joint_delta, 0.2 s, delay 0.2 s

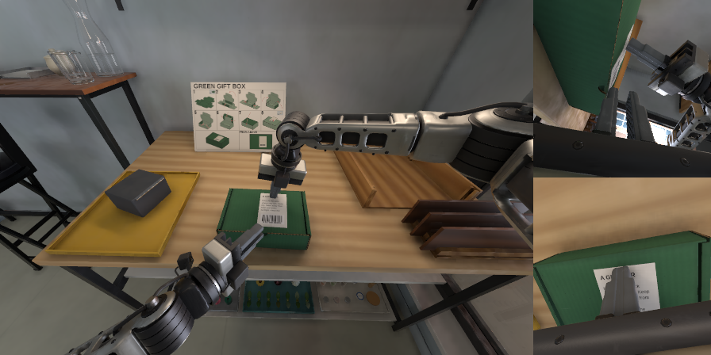R joints 93 21 -99 89 -90 70 -110, 485 -21 85, 11 17 -98, -3 -98 -18, 0. L joints -3 39 -51 137 -33 -32 148, 351 21 93, 79 -60 -12, 15 0 99, 12. Torso joints 385. Base. Head 0 40. Camera 124 0 448, 77 0 -64, 0 -100 0

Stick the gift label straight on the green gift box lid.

R497501497503496498502500 L512498478471547510493500 B500500500 E501500
